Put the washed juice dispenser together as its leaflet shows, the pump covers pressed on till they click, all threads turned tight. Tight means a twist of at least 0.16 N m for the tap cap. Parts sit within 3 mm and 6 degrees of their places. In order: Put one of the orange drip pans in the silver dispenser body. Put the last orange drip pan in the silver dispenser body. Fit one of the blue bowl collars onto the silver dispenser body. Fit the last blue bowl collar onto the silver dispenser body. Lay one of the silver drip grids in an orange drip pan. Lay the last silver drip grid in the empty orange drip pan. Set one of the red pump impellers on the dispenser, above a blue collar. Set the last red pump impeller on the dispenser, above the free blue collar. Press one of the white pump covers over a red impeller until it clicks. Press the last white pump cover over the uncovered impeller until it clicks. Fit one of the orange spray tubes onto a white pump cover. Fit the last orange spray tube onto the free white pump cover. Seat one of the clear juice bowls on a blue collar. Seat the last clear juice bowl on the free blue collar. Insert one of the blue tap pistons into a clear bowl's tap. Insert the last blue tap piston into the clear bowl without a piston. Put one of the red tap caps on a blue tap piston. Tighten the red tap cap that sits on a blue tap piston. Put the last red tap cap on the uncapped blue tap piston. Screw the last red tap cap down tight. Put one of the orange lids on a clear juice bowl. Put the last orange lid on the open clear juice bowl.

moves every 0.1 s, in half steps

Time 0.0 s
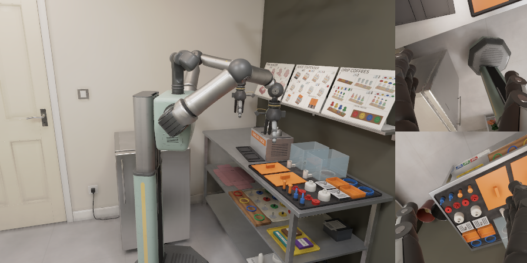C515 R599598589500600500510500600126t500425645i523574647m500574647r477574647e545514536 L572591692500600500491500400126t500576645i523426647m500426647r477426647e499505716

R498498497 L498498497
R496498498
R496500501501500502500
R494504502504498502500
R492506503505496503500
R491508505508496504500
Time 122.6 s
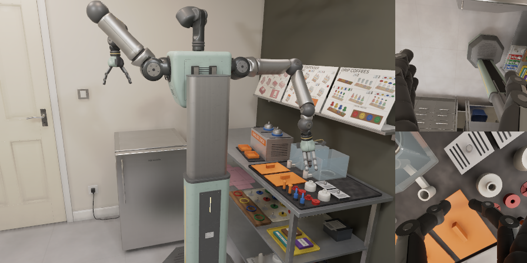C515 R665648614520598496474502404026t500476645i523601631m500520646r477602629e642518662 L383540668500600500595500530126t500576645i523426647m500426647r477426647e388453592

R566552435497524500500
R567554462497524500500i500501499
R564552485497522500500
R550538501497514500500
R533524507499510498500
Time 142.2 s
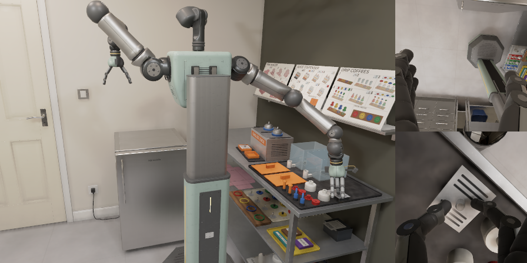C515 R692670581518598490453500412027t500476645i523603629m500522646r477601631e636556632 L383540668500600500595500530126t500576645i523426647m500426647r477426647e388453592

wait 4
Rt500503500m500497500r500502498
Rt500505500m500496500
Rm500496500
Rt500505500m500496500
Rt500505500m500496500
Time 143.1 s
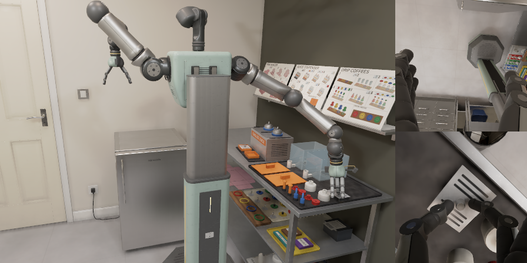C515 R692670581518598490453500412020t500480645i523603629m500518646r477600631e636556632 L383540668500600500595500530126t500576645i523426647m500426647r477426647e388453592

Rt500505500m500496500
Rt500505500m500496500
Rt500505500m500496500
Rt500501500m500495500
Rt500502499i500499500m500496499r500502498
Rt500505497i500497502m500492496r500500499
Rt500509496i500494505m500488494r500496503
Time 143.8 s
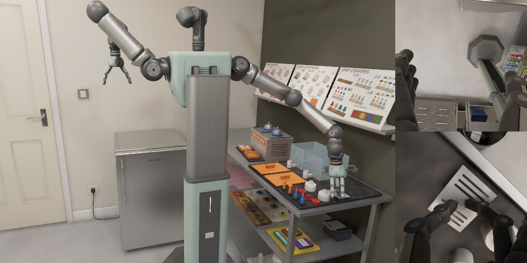C515 R692670581518598490453500412009t500486645i523600631m500513646r477599633e636556632 L383540668500600500595500530126t500576645i523426647m500426647r477426647e388453592

Ri500494505r500494505
Ri500494505m500488495r500494504
Ri500494505r500496503
Ri500493505r500497502
Ri500493504r500495503
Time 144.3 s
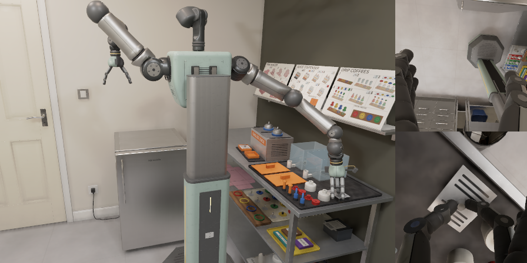C515 R692670581518598490453500412009t500486644i523592638m500513646r477591639e636556632 L383540668500600500595500530126t500576645i523426647m500426647r477426647e388453592

R500490500i500493504r500497502
R500474503i500493504r500497502
R495454517i500493504r500497502
R485436535i500493504r500498501
R470432559
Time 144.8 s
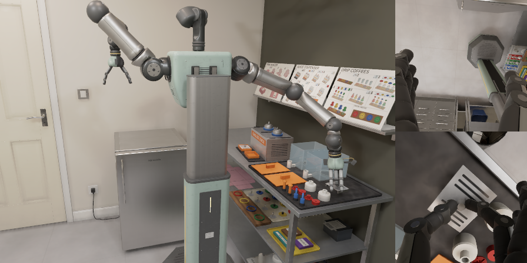C515 R690659587519598490453500412009t500486644i523581644m500513646r477585642e640548641 L383540668500600500595500530126t500576645i523426647m500426647r477426647e388453592

R451446577i500496502
R436464584r500499501
R428476586501502502500
R423486584501504502500
R425492582501504502500i500499500r500503498
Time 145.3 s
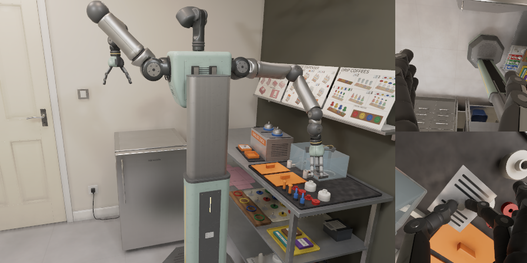C515 R672652609519598490451501413009t500486644i523579645m500513646r477585643e643524660 L383540668500600500595501530126t500576645i523426647m500426647r477426647e388453592

R425496582500504503500
R425498582500506503500
R427500581
R427500581500504500500
R425500582500506500500
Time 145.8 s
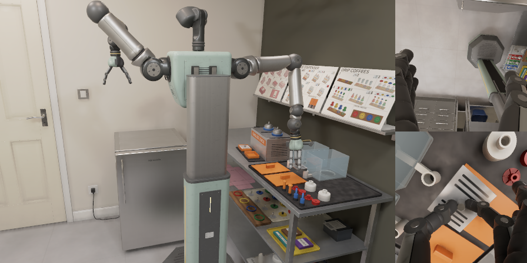C515 R652652632518598489448500415008t500486644i523578645m500513646r477586642e641509663 L383540668500600500595501530126t500576645i523426647m500426647r477426647e388453592

R425498580
R424498581500504500500
R427500581500506500500
R425500582
R428500583500504503500
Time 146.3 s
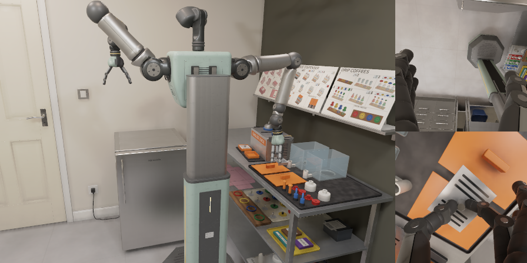C515 R631652655517598489444500417008t500486644i523578645m500513646r477586642e641507664 L383540668500600500595500530126t500576645i523426647m500426647r477426647e388453592

R430502586500506503500
R437502588
R441502590500502500500
R445502595
R449504597
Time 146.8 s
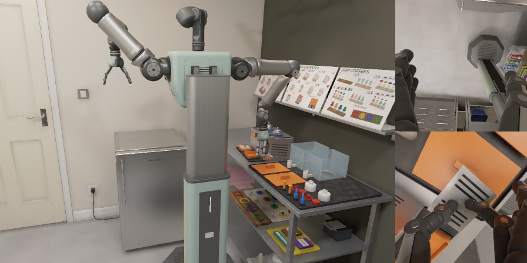C515 R616652678516598488442499419008t500486644i523578645m500513646r477586642e641518667 L383540668500600500595500530126t500576645i523426647m500426647r477426647e388453592

R453504599
R458504602
R466504601
R470506600
R475506594
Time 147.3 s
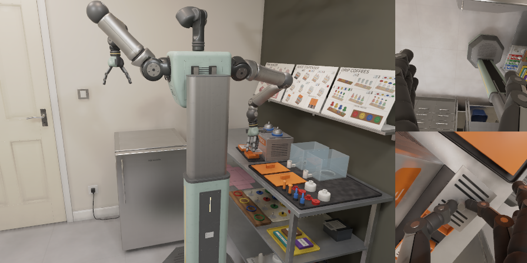C515 R605654706515598488442499419008t500486644i523578645m500513646r477587642e635536675 L383540668500600500595500530126t500576645i523426647m500426647r477426647e388453592

R483504578
R489502554
R494500531
R497498510502500499500
R500498500
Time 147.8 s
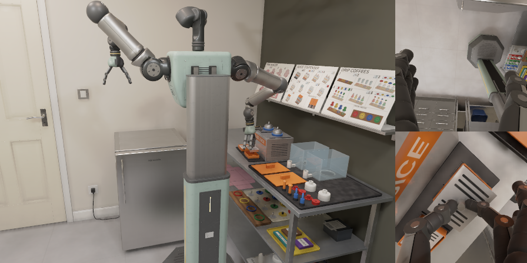C515 R602655719516598488442499419008t500486644i523578645m500513646r477587642e630544681 L383540668500600500595500530126t500576645i523426647m500426647r477426647e388453592

hold
hold
R500510497500502500500
R500522497
R500528497
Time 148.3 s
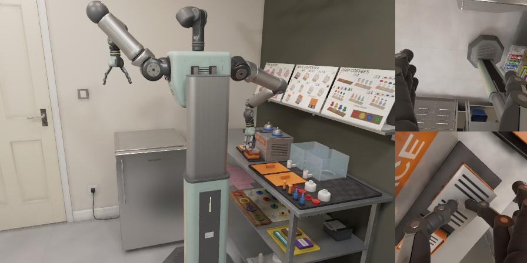C515 R603658719516598488441499419008t500486644i523578645m500513646r477587642e629545681 L383540668500600500595500530126t500576645i523426647m500426647r477426647e388453592

R499530498498500501500
R500526497
R500520497
R500512497
hold
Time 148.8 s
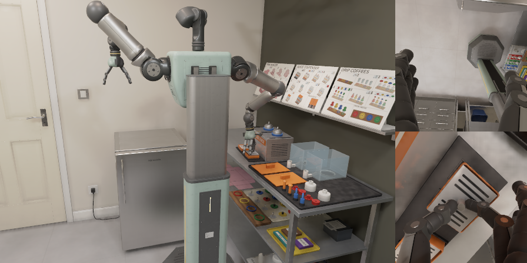C515 R603664719515598487441498419008t500486644i523578645m500513646r477587642e627549682 L383540668500600500595500530126t500576645i523426647m500426647r477426647e388453592

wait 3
R499498498
R499502498
R499506498
R499510498
R499510498
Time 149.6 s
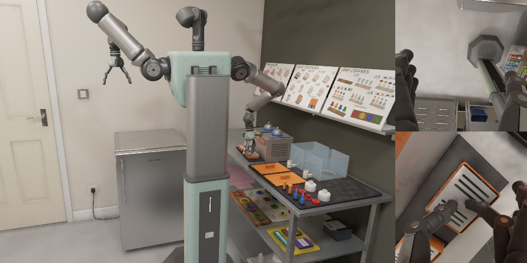C515 R602666719515598487441498419008t500486644i523578645m500513646r477587642e626550682 L383540668500600500595500530126t500576645i523426647m500426647r477426647e388453592

R499506498
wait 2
R500500497t500504499m500494498r500501499
Rt500501500m500499500r500501500
Rt500499500m500501500
Rt500499500r500501499
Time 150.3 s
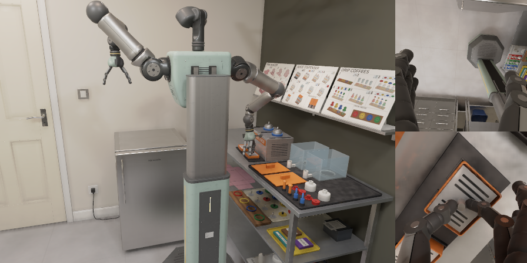C515 R602667719515598487441498419010t500486645i523578645m500513646r477586642e626551682 L382540668500600500595500530126t500576645i523426647m500426647r477426647e388453592

Rt500498500m500501500
Rt500498500m500501500
Rt500494500i500502499m500505500r500502499
Rt500490500i500512494m500507500r500508495
Rt500489500i500517491r500512492
Rt500489501i500516490r500512491
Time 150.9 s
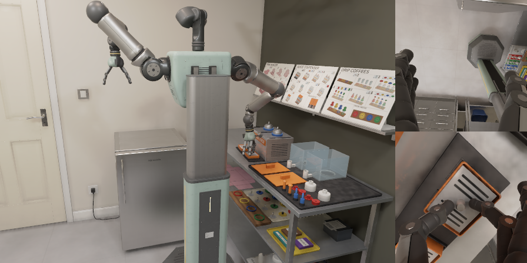C515 R602667719515598487441498419023t500479644i523587641m500520646r477593637e626551682 L382540668500600500595500530126t500576645i523426647m500426647r477426647e388453592

R500500500t500491501i500513491
Ri500508493r500506494
Ri500508493
Rt500497501i500504497r500503497
Ri500504496
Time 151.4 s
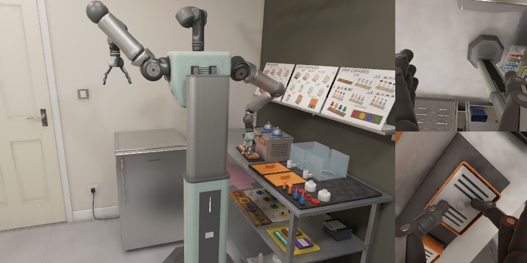C515 R602667719515598487441498419031t500473644i523599633m500522646r477598633e626551682 L382540668500600500595500530126t500576645i523426647m500426647r477426647e388453592

Rt500499501i500504496
Ri500503497
R502492499t500501500i500501499m500497499r500503497
R500478497t500502500i500501499m500501500
R501462492500500503500m500502500
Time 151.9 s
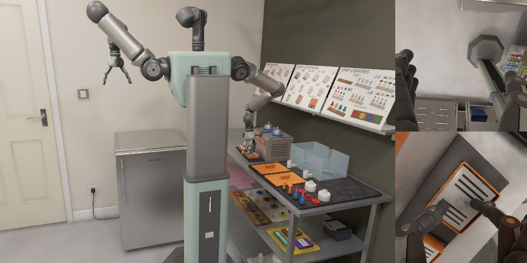C515 R602666719515598487441498419030t500473645i523602629m500521646r477599633e627549682 L382540668500600500595500530126t500576645i523426647m500426647r477426647e388453592

R505452478501498504500t500502500r500502498
R515460452502496506500
R522478419503492508500r500505496
R526494395503490510500
R529500388503490510500
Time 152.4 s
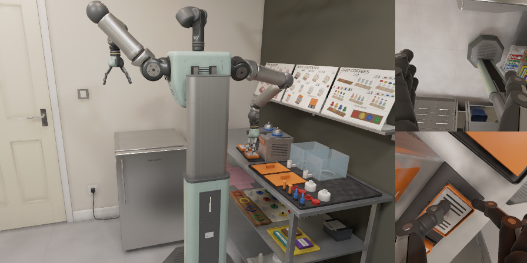C515 R607657704510599490445497416030t500475645i523603629m500523646r477599632e637534673 L383540668500600500595500530126t500576645i523426647m500426647r477426647e388453592

R530502390504490512500
R528504394504490512500r500502498
R531504391504488512500
R531502391504488512500
R534502391504490512500r500503498
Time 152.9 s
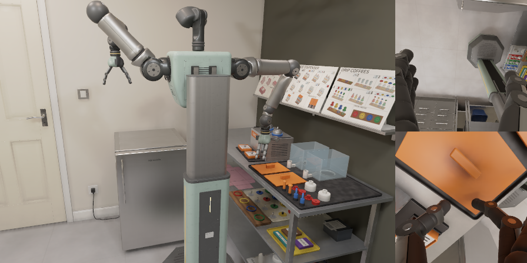C515 R615659674501600494455495411030t500475645i523603629m500523646r477600631e641516667 L383540668500600500595500530126t500576645i523426647m500426647r477426647e388453592

R535504390506490511500
R538502393507490509500r500502498
R540500396507490509500
R540502396506490511500
R540502396506490511500
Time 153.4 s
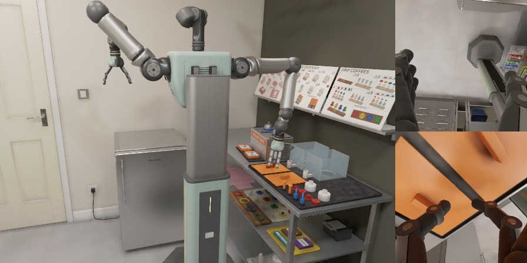C515 R625659645492600498464495407030t500475645i523603629m500523646r477603629e641514665 L383540668500600500595500530126t500576645i523426647m500426647r477426647e388453592

R542502395507490509500
R544502398507490509500
R546502397507490509500
R549500395509490508500
R545500403508492507500
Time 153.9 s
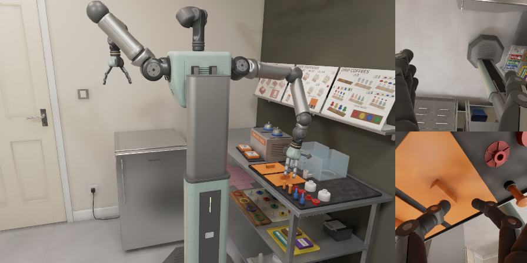C515 R638660618483598503474498403030t500475645i523603629m500523646r477603629e642528658 L383540668500600500595500530126t500576645i523426647m500426647r477426647e388453592

R543500407505494506500e497568454
R534500424e495560458
R523500451
R514498469
hold
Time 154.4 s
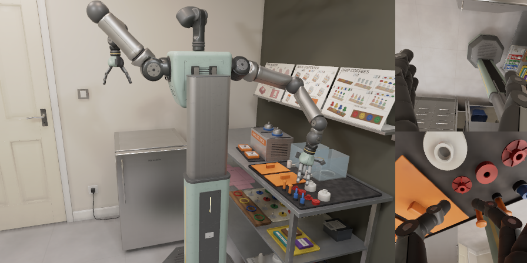C515 R646660600480598505477500403030t500475645i523603629m500523646r477603629e642541649 L383540668500600500595500530126t500576645i523426647m500426647r477426647e388453592

hold
hold
hold
R499512498500498500500
R495526497
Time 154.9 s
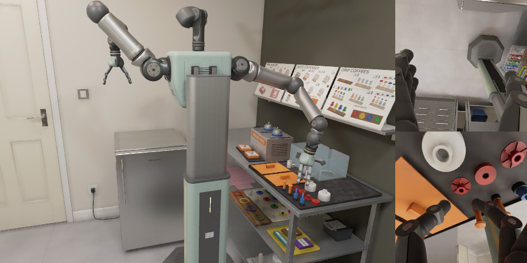C515 R646661600480598504478500403030t500475645i523603629m500523646r477603629e641541648 L383540668500600500595500530126t500576645i523426647m500426647r477426647e388453592

R490536497
R492540499
R490538500
R493534501
R493526501
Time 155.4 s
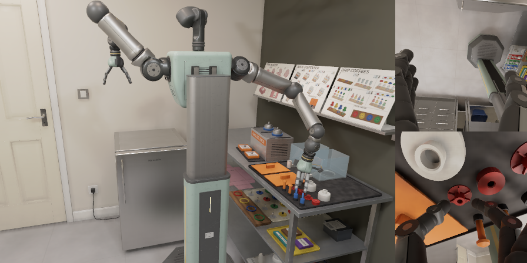C515 R644671600480598504478500403030t500475645i523603629m500523646r477603629e639548645 L383540668500600500595500530126t500576645i523426647m500426647r477426647e388453592

R496518501
R497510500
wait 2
Rt500501500m500499500
Rt500504500m500496500
hold
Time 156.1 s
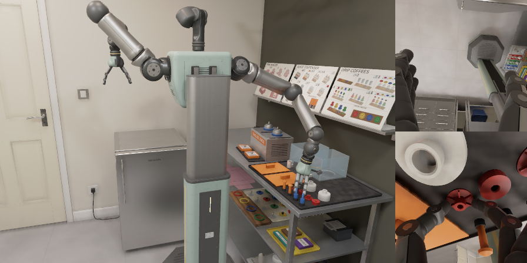C515 R643674600480598504478500403028t500476645i523603629m500522646r477603629e639550644 L383540668500600500595500530126t500576645i523426647m500426647r477426647e388453592

Rt500504500m500496500
Rt500504500m500496500
Rt500504500m500496500
Rt500504500m500496500
Rt500504500m500496500
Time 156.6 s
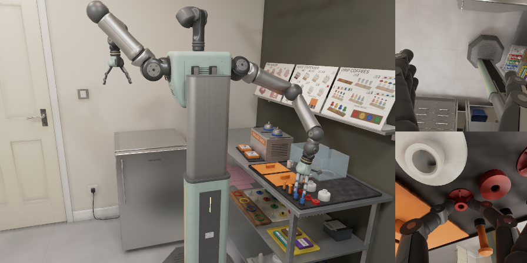C515 R643674600480598504478500403018t500481645i523603629m500517646r477603629e639550644 L383540668500600500595500530126t500576645i523426647m500426647r477426647e388453592

Rt500504500m500496500
Rt500501500i500500501m500498499
Rt500504498i500497503m500492497r500497503
Rt500507497i500494505m500487495r500494505
Rt500509496i500492507m500486494
Rt500509497i500492506m500486495r500494505
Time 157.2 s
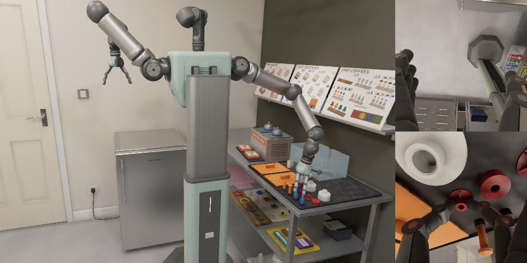C515 R643674600480598504478500403013t500483644i523598634m500514646r477599632e639550644 L383540668500600500595500530126t500576645i523426647m500426647r477426647e388453592

Rt500509497i500495504r500494505
Ri500495503r500494505
Ri500495503r500493505
R499496498
R499484498i500495503
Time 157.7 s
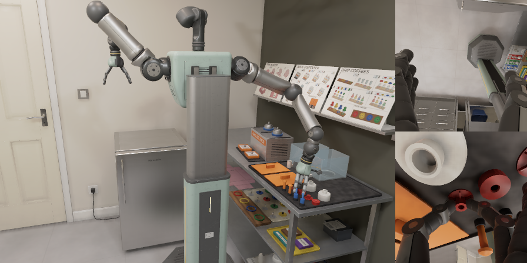C515 R643674600480598504478500403012t500484644i523588640m500514646r477590639e639550645 L383540668500600500595500530126t500576645i523426647m500426647r477426647e388453592

R500468500i500495503m500486494r500497502
R500442500
R500420500
R500404500503498500500
R499400498t500510497i500498501m500485494
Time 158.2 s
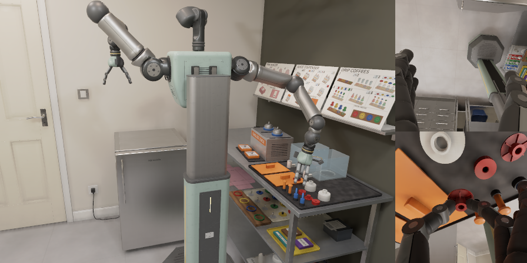C515 R643659600480598504478500402012t500484644i523584643m500514646r477587641e642537650 L383540668500600500595500530126t500576645i523426647m500426647r477426647e388453592

R499406498501500502500t500510496
R499414498
R500436500
R499460498
R499480498
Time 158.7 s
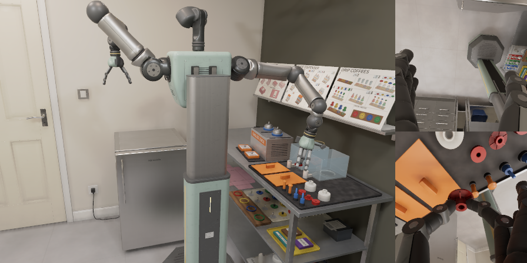C515 R643637600480598505478500402012t500484644i523582644m500514646r477587641e643526656 L383540668500600500595500530126t500576645i523426647m500426647r477426647e388453592

hold
hold
hold
hold
B506498502
B517495507
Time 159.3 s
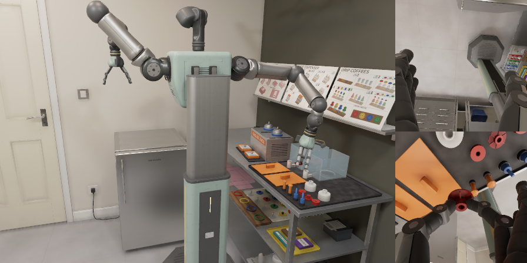C515 R643636601480598505479501402012t500484644i523582644m500514646r477587641e643525657 L383540668500600500595500530126t500576645i523426647m500426647r477426647e388453593

B529491511
B540488515
B549486518
B556484521
R500498503 B559483523
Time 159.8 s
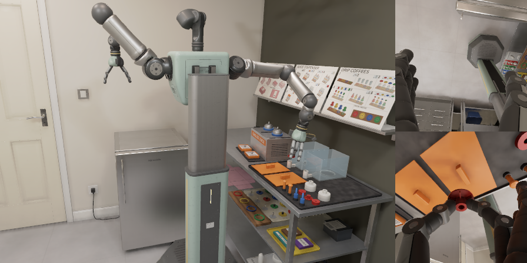C515 R642636633479598504484501401012t500484644i523582644m500514646r477587641e639525689 L378540684500600500593500536126t500576645i523426647m500426647r477426647e388453610

B558484523
B557484522
B553485520
B547486519
B538489515
